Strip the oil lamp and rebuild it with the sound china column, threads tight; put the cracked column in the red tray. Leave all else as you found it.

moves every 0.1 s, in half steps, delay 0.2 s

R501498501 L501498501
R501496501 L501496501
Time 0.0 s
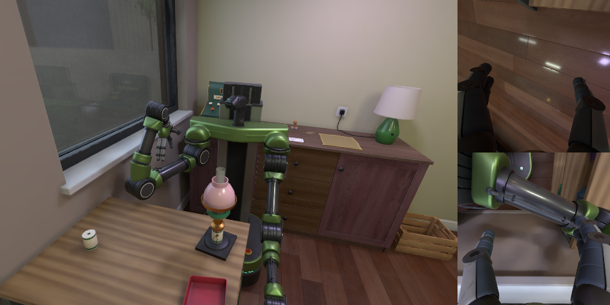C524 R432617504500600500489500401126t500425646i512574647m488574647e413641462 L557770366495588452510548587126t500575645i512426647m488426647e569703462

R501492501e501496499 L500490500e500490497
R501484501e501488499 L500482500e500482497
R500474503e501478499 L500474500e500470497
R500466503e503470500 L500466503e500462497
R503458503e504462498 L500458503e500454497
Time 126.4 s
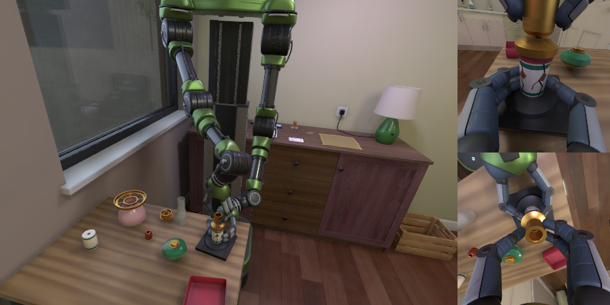C524 R501631405506600497587493452024t500479645i512522647m488521647e476548470 L502654405468516406405501532033t500524644i512474646m488475646e550578504

R500498497500380500500t500532481i500472487m500472487
R501496499500378500500
R501496499499378499500
R500498500499378499500
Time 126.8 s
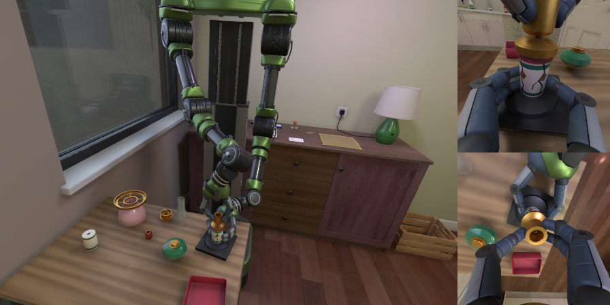C524 R501632404507600503595492529021t500482644i512521646m488520646e473558481 L502654405468516406405501532033t500524644i512474646m488475646e550578504

R501498501497376500500
R501496501497376500500
R501496501499378499500
R500494503499380499500
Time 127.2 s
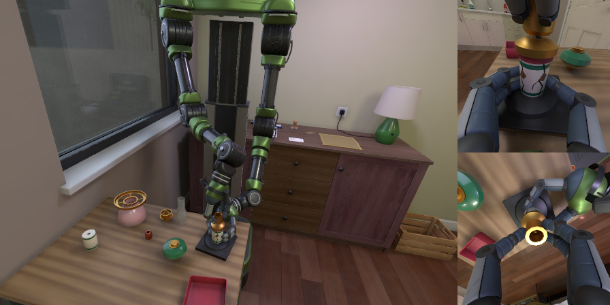C524 R502632404503600507548492588021t500481644i512520646m488520646e467566491 L502654405468516407405501532033t500524644i512474646m488475646e550578504

R500494503499394499500
R499492501499414499500
R499492501499448499500
hold
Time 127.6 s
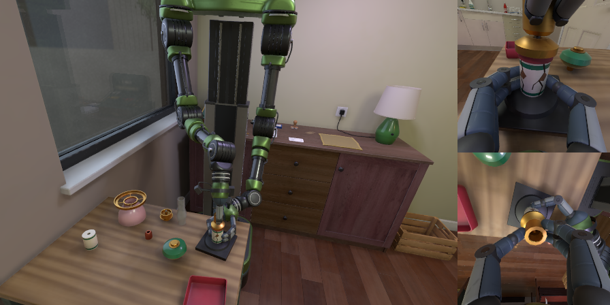C524 R502632404498600507482492598021t500481644i512520646m488519646e462569495 L502654405468516407405501532033t500524644i512475646m488475646e550578504

hold
hold
hold
R499500501500500500500
hold
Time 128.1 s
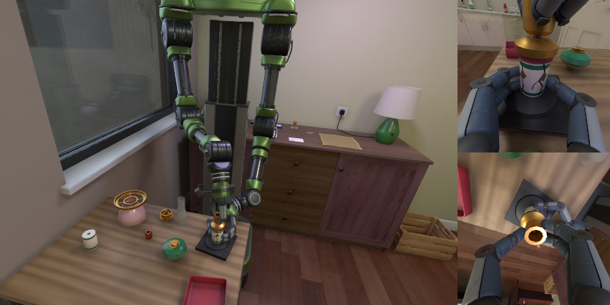C524 R502632404497600506472493596021t500481644i512520646m488519646e462569495 L502654405468516407405501532033t500524644i512475646m488475646e550578504

hold
hold
R499500501500500500500
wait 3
R497496500501504499500t500524489i500481492m500480492
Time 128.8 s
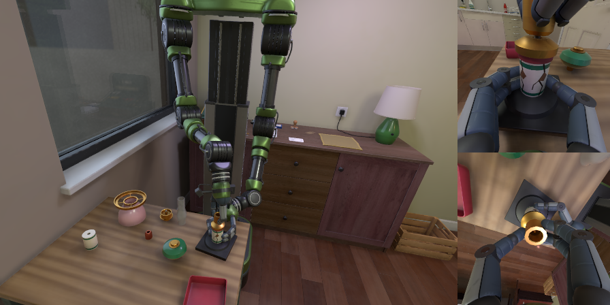C524 R502632404497600506472493596021t500481644i512520646m488519646e462569495 L502654405468516407405501532033t500524644i512474646m488475646e550578504

R496492502503508497500t500507497i500494498m500494498
R496492502503524497500t500499500i500501500m500501500
R496492502500544497500t500498500i500502500m500502500
R497494500500574500500t500498500i500504500m500503500
R497498500500598500500t500497500i500505500m500505500
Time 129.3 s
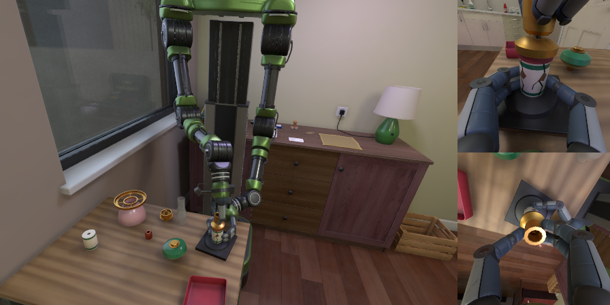C524 R502631404498600507484493598026t500478644i512521646m488521646e462569495 L502654405468516407405501532033t500524644i512474646m488475646e550578504

R497500500500612500500t500494500i500506500m500507500
R499502501500616500500t500493501i500505501
R500502500499616501500t500496501i500504501
R499502499499616501500t500498501
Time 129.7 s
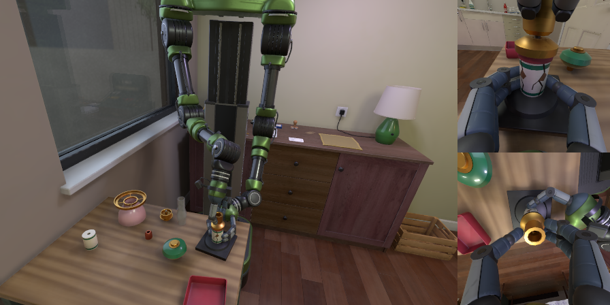C524 R501631404504600507547492588037t500472644i512526646m488527646e466566491 L502654405468516406405501532033t500524644i512474646m488475646e550578504

R499500499499616501500
R499500501500616500500
R499500501500616500500
R499500501500616500500
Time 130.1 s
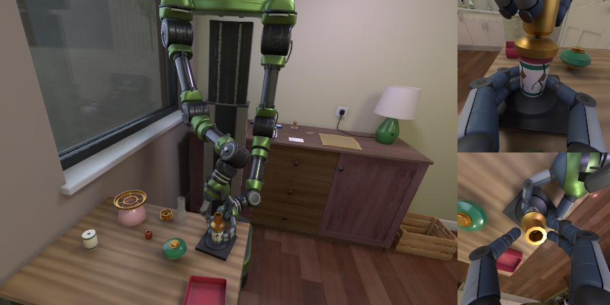C524 R501631404507600502594493533041t500470645i512528647m488529646e472559483 L502654405468516406405501532033t500524644i512474646m488475646e550578504

R499500501501616501500
R499500501501612501500
R499500501500600500500
R499500501500580500500
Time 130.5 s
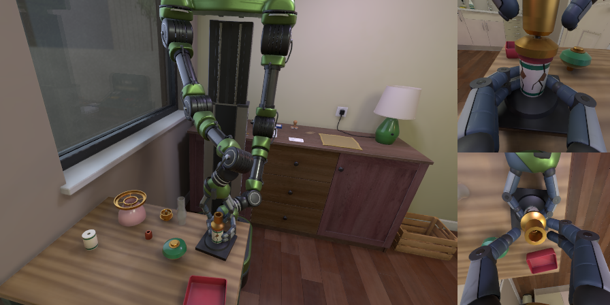C524 R502631405506600497592493462041t500470645i512528647m488529646e475550473 L502654405468516406405501532033t500524644i512474646m488475646e550578504

R499500501501550499500
hold
hold
R499500501500500500500
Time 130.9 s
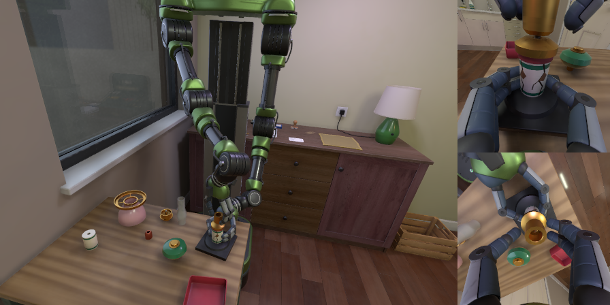C524 R501631405505600495572493431041t500470645i512528647m488529646e475546468 L502654405468516406405501532033t500524644i512474646m488475646e550578504

hold
hold
R500500500500498500500t500504500i500496500m500497500
R501500501500494500500t500512500i500488500m500489500
R500500500500482500500i500488500
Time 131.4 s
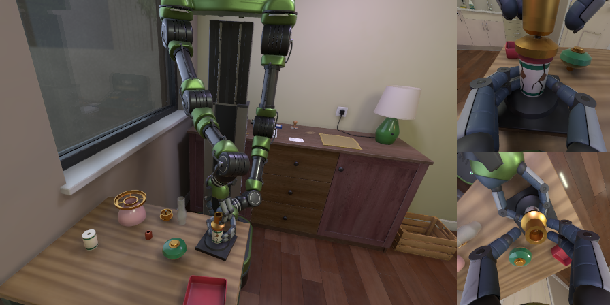C524 R501631405505600495572493431041t500470645i512528647m488529646e475546468 L502654405468516406405501532033t500524644i512474646m488475646e550578504

R500500500500466500500t500507500i500497500m500493500
R499500499500442500500t500509497i500492497m500494498
R499500499500420500500t500523489i500481492m500483493
R499500499500400500500t500534479i500471486m500473487
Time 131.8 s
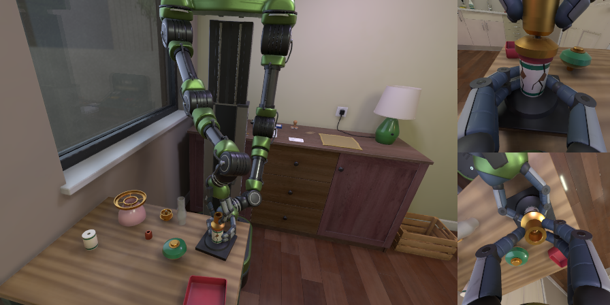C524 R502631405506600496581493442026t500478646i512522647m488522647e476548470 L502654405468516406405501532033t500524644i512474646m488475646e550578504

R499498499499388499500t500534479i500471486m500473487
R500498497499382499500t500534480i500470486m500471487
R501496499497378500500
R501496499499376501500
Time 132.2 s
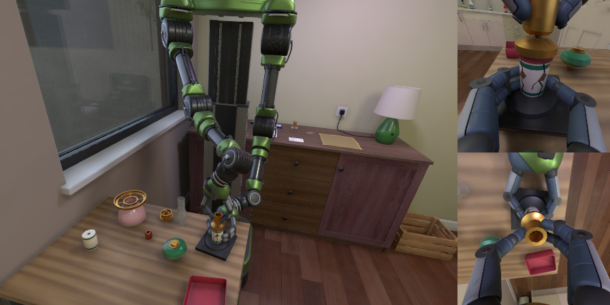C524 R501632405508600501600492501021t500481644i512520646m488520646e473556479 L502654405468516406405501532033t500524644i512474646m488475646e550578504

R501496499499376501500
R503496500500378500500
R503496500499378499500
R504496501499378499500
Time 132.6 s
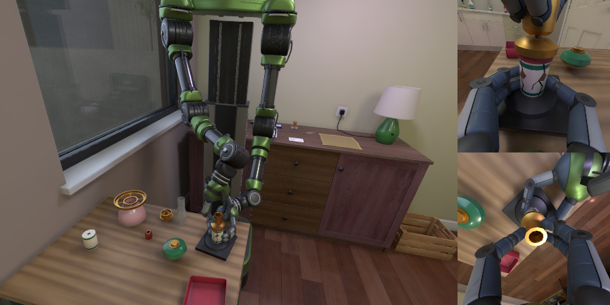C524 R501632404506600505577492563021t500481644i512519646m488520646e470563487 L502654405468516406405501532033t500524644i512474646m488475646e550578504

R501496501497380497500
R501496501499394499500
R501496501499414499500
R503496500500448497500
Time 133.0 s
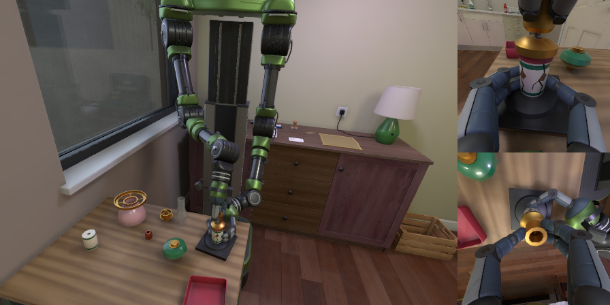C524 R502631404500600508503492600021t500481644i512519646m488520646e463568494 L502654405468516406405501532033t500524644i512474646m488475646e550578504

R501496501500476497500
hold
R500500500
hold
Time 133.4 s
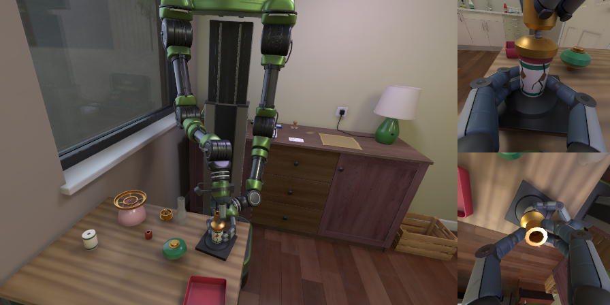C524 R502630404498600507472493596021t500481644i512519646m488520646e462569495 L502654405468516406405501532033t500524644i512474646m488475646e550578504

R500496500 L502514507t500483494i500515496m500514496
R494474500500504500500 L502504507t500494499i500505499m500505499
R487454502500508500500 L500492506t500501500i500499500m500499500
R465460503500520500500 L502488504t500502500i500498500m500498500
R444482506501532499500 L503484508t500503500i500497500m500497500
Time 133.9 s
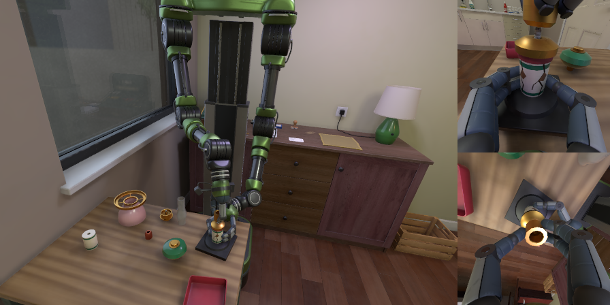C524 R502628404498600507473493596021t500481644i512519646m488520646e461569495 L502654405468517407405501532034t500525644i512474646m488474646e551578506

R428508508503540500500 L508488529t500503500i500496500m500496500
R425524508501544501500 L517492556t500514501i500488500m500488500
R424536507501544501500 L527498581t500521501i500481500m500481500
R425538505501544501500 L531498593t500527501i500475500m500475500
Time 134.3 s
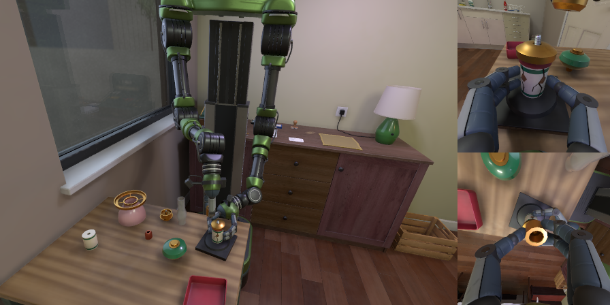C524 R492626404500600508493492599021t500481644i512519646m488520646e457571498 L503652408468518407405501532042t500529644i512470646m488470646e553578513

R425538505501544501500 L533492598497500500500t500523500i500477500m500477500
R425538505500544503500 L532480596493500502500t500515500i500484500m500484500
R425538505499544501500 L525454577485500505500
R422540505500544500500 L517430553479500508500t500503500
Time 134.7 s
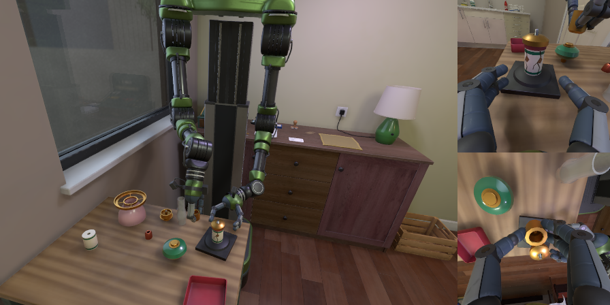C524 R480632405502600509517491598021t500481644i512519646m488520646e455572500 L508651423468518407405501532090t500554646i512447647m488447647e556578526

R424540507501544501500 L508424529476500508500
R425540505501544501500 L506434517479500508500
R428548505501542501500 L503458508486500506500
R437558504500536500500
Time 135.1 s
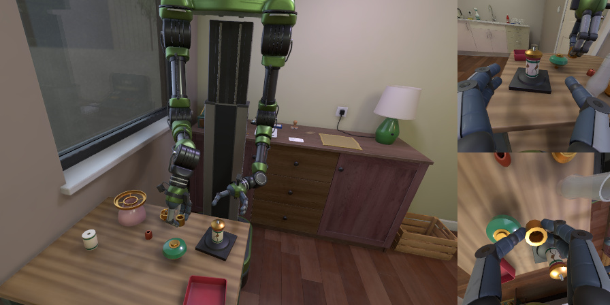C524 R464640406504600508547491588021t500481644i512519646m488520646e451572500 L512639434468505405405501532105t500562646i512439647m488439647e558575541

R458566505499524501500
R479564502499512501500t500533482i500470486
R496554502
R499540501
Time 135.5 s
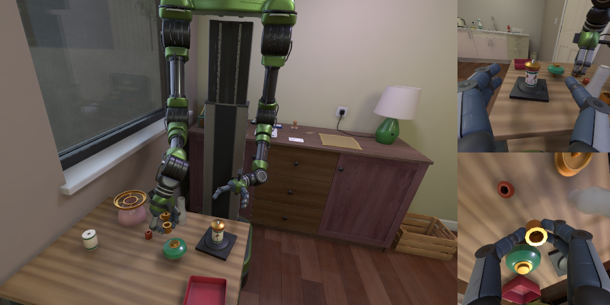C524 R454651406506600508564491576021t500481644i512519646m488520646e449572497 L512635434468500405405500532105t500562646i512439647m488439647e558575542

R500522503
hold
hold
hold
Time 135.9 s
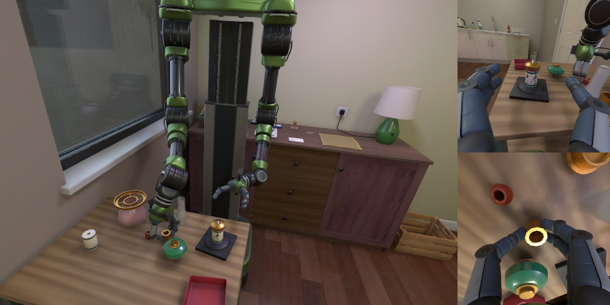C524 R454658406505600508565491576021t500481644i512519646m488520646e450571495 L512635434468500405405500532105t500562646i512439647m488439647e558575542

hold
hold
R501498501
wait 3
Rt500518493i500484495m500484495
Rt500499500i500499500m500499500
Rt500498500i500501500m500501500
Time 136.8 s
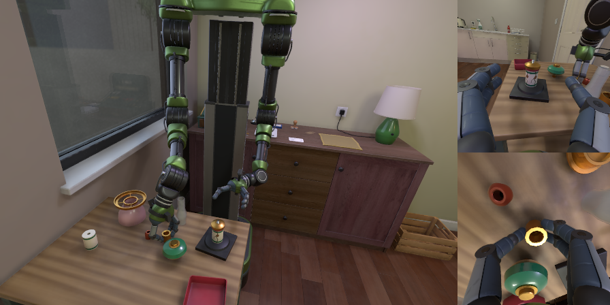C524 R454658406505600508565491576022t500481644i512520646m488520646e450571495 L512635434468500405405500532105t500562646i512439647m488439647e558575542

Rt500498500i500502500m500503500
Rt500498500i500503500m500504500
Rt500492500i500509500m500508500
Rt500482501i500518500m500516500
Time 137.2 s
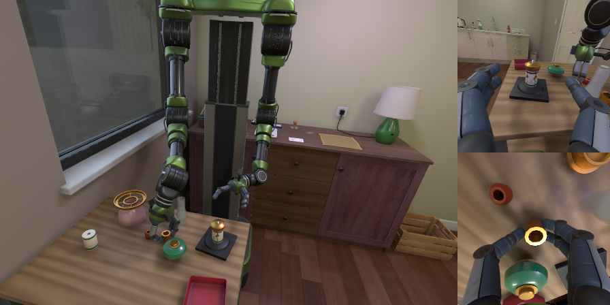C524 R454658406505600507565491576028t500477644i512522647m488523646e450571495 L512635434468500405405500532105t500562646i512439647m488439647e558575542

Rt500481501i500519500m500517500
hold
Ri500507500m500507500
hold
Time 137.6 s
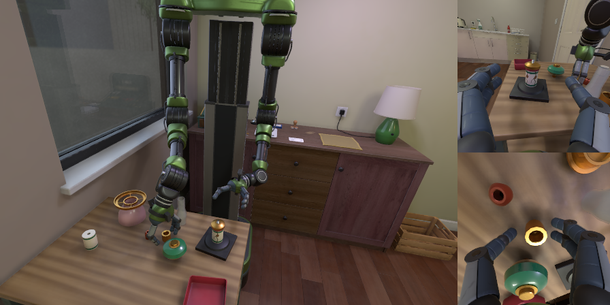C524 R454658406505600508565491576060t500461645i512538647m488538646e450571495 L512635434468500405405500532105t500562646i512439647m488439647e558575542

hold
R500486503t500499500
R500464503
R504436501
R514412499500496500500
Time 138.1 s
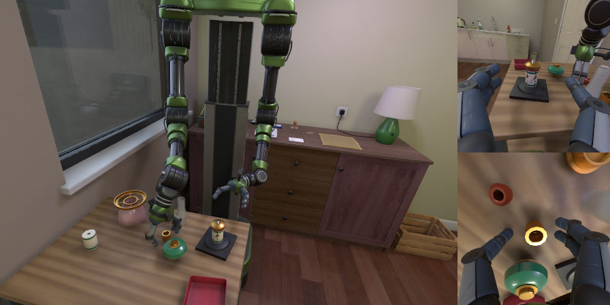C524 R454657406505600508565491576068t500457645i512542647m488542646e450571497 L512635434468500405405500532105t500562646i512439647m488439647e558575542

R537410501499492501500
R568424500497486503500
R593446498496482502500
R607462498496478502500
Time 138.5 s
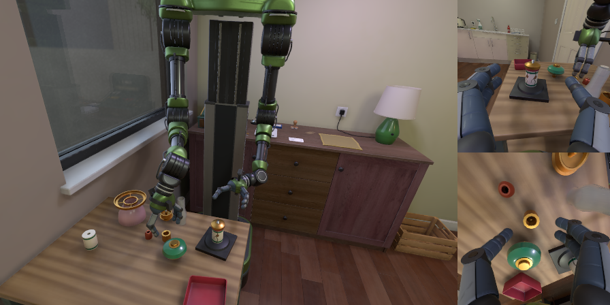C524 R458642406504600507562492578068t500457645i512543647m488542646e451573500 L512635434468500405405500532105t500562646i512439647m488439647e558575542

R612470496496476502500
R614472496494476503500
R612472496493478502500
R609474499494478500500
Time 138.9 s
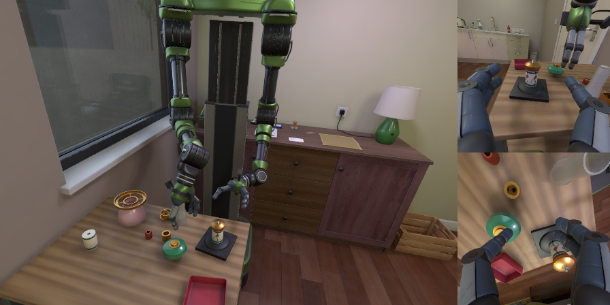C524 R475636405502600505553495585068t500457645i512543647m488542646e455572499 L512635434468500405405500532105t500562646i512439647m488439647e558575542

R599474498494480500500
R582478499496482502500
R558484499497488500500
R530492500
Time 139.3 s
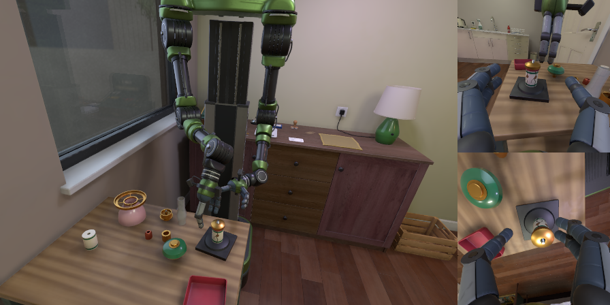C524 R497631404500600501539499592068t500457645i512543647m488542646e464569496 L512635434468500405405500532105t500562646i512439647m488439647e558575542

R510496501
hold
hold
hold
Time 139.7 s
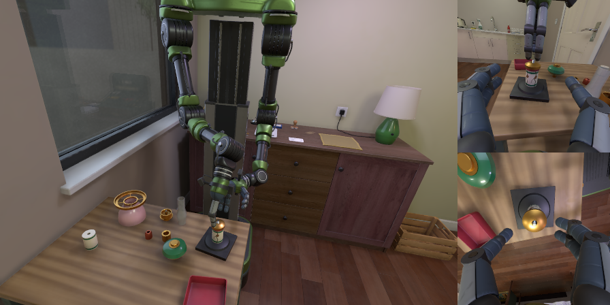C524 R502629404500600500536500593068t500457645i512543647m488542646e465568495 L512635434468500405405500532105t500562646i512439647m488439647e558575542

hold
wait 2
R497498503
hold
hold
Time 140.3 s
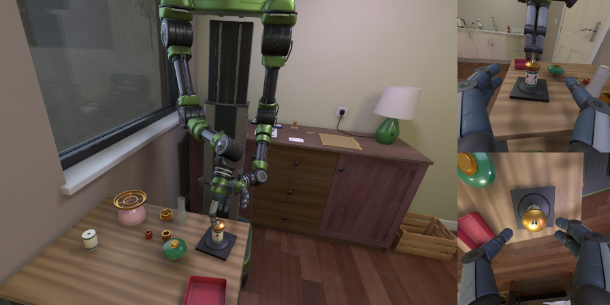C524 R502629404500600500536500593068t500457645i512543647m488542646e465568495 L512635434468500405405500532105t500562646i512439647m488439647e558575542

hold
R499520501t500504500i500496500m500496500
R499540501t500505500i500495500m500495500
R497552503t500505500m500495500
R497546503t500505500i500495500m500495500
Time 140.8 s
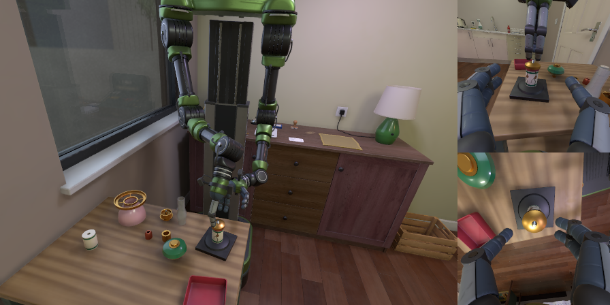C524 R502630404500600500536500593067t500457645i512542647m488541646e465568495 L512635434468500405405500532105t500562646i512439647m488439647e558575542

R499530504t500505500i500495500m500495500
R500514503t500505500i500495500m500495500
Rt500505500i500495500m500495500
Rt500505500i500495500m500495500
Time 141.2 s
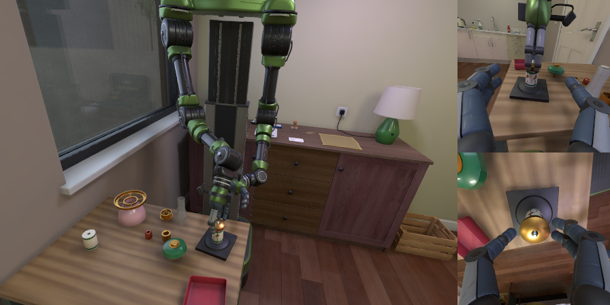C524 R502639404500600500536500593055t500463645i512536647m488535646e466568494 L512635434468500405405500532105t500562646i512439647m488439647e558575542

R499498501t500505500i500494500m500495500
Rt500505500i500494500m500495500
Rt500499500i500494500m500501500
Rt500503499i500497499m500498499
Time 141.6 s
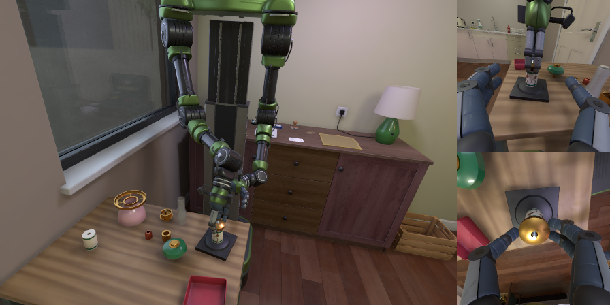C524 R502639404500600500536500593045t500469645i512531647m488531647e466568494 L512635434468500405405500532105t500562646i512439647m488439647e558575542

Rt500509498i500494498m500494499
R499494501t500515496i500491497m500490498
R499474501i500490497
R497448503i500489498m500490498
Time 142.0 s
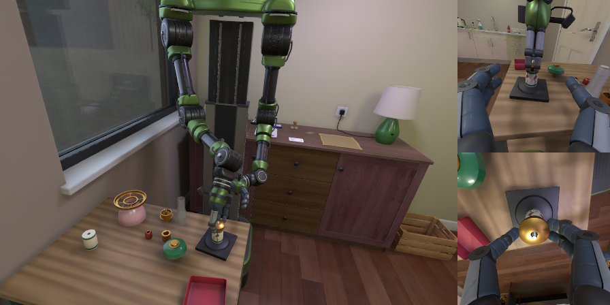C524 R502639404500600500536500593041t500470645i512529647m488529646e466568494 L512635434468500405405500532105t500562646i512439647m488439647e558575542

R494418503
R483406504500502500500
R453432504500508500500i500489497
R420476505500516500500
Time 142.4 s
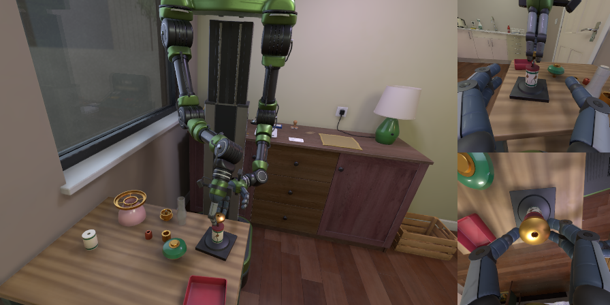C524 R501629404500600500536500593041t500471645i512529647m488529646e465568496 L512635434468500405405500532105t500562646i512439647m488439647e558575542

R398518508501520501500
R391538507500522500500
R390548508500522500500
R391550507499524501500
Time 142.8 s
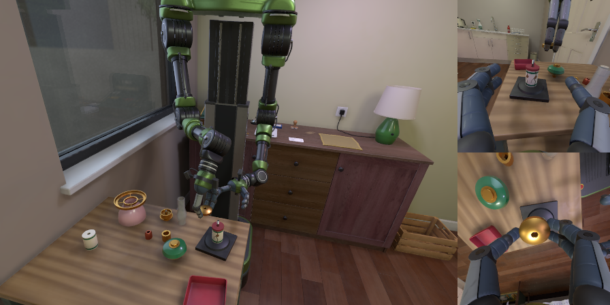C524 R487626405500600500545500590041t500471645i512529647m488529646e460571499 L512635434468500405405500532105t500562646i512439647m488439647e558575542

R393550508500524503500
R396552508501522501500
R404556507500520500500
R420562505500516500500
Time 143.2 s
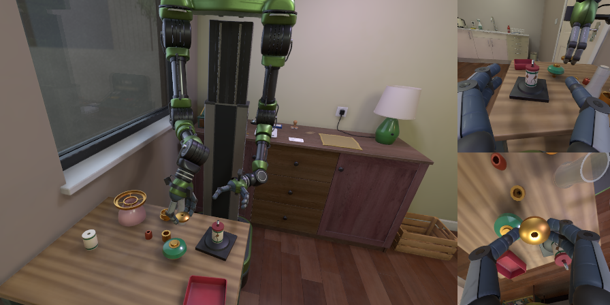C524 R467635406500600501557500582041t500471645i512529647m488529646e453573502 L512635434468500405405500532105t500562646i512439647m488439647e558575542

R449566505499510501500
R478562504
R494550503
R500536503
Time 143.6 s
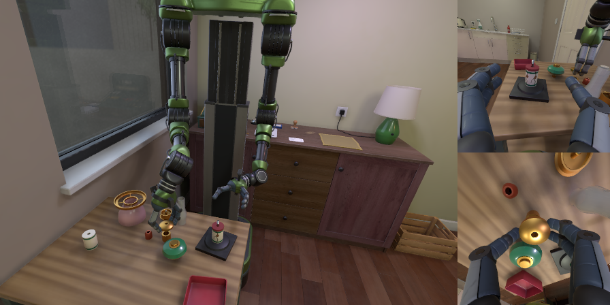C524 R454648407500600501565499576041t500471645i512529647m488529646e450573503 L512635434468500405405500532105t500562646i512439647m488439647e558575542

R500518503
R501506501
hold
hold
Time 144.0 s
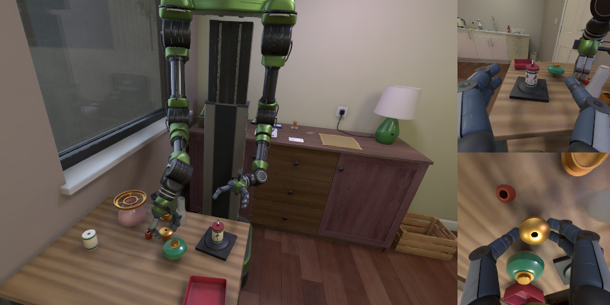C524 R454653407500600500565500576041t500471645i512529647m488529646e450573502 L512635434468500405405500532105t500562646i512439647m488439647e558575542

hold
hold
hold
R500498500
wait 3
Rt500509498i500492498m500492498
Rt500503500i500497500m500497500
Rt500499500i500501500m500501500
Rt500498500i500502500m500502500
Rt500497500i500503500m500503500
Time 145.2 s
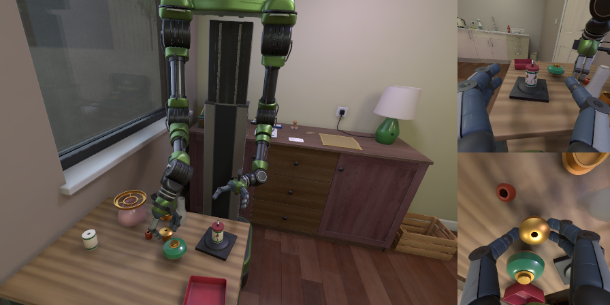C524 R454653406500600500565500576043t500470645i512530647m488530647e450573501 L512635434468500405405500532105t500562646i512439647m488439647e558575542

Rt500496500i500504500m500504500
Rt500489500i500511500m500511500
hold
Rm500507500
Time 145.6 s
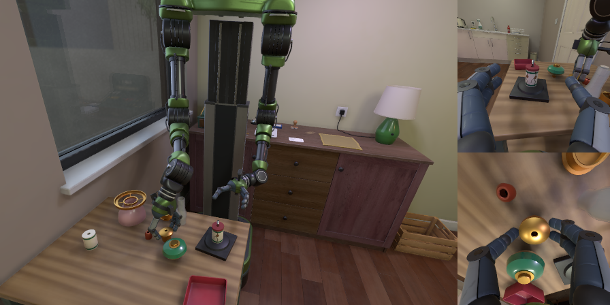C524 R454653406500600500565500576049t500466645i512533647m488533647e450573501 L512635434468500405405500532105t500562646i512439647m488439647e558575542

hold
R500494503
R500470503
R504442501
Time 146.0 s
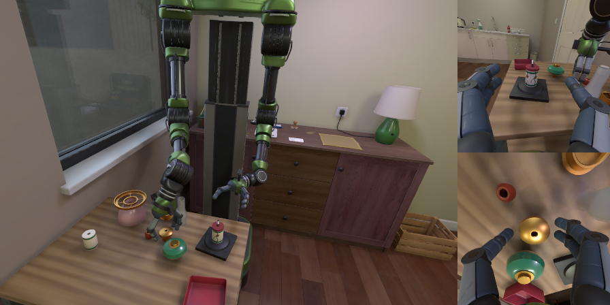C524 R454653406500600500565500576066t500458645i512542647m488541647e450573501 L512635434468500405405500532105t500562646i512439647m488439647e558575542

R524418500500496500500
R550410499500490500500
R582428499500482500500
R609452496500478500500
